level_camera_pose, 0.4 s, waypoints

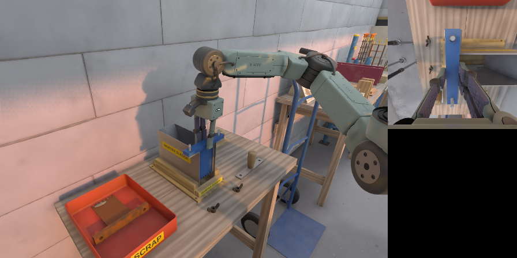R 34 346 603, -2 100 2, -71 -3 71, 25. Base. Camera 527, 0 45 89, 100 0 0
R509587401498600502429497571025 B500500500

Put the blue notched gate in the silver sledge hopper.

R509587401498600502429497571042
